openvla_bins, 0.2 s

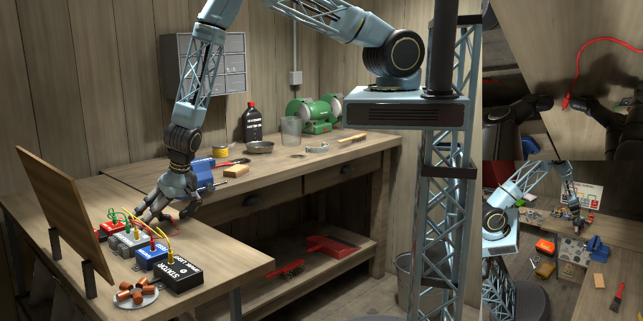R -207 179 1325, -16 88 45, -85 11 -51, 26, tips 0 -27 158, 30 124 157, 0 22 160, -30 123 158. Base. Camera 510, -4 -97 -25

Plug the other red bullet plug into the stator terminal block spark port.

129 128 128 128 128 128 37 128 128 128 128 127 129 128 126 127 128 127 128 128 128 128
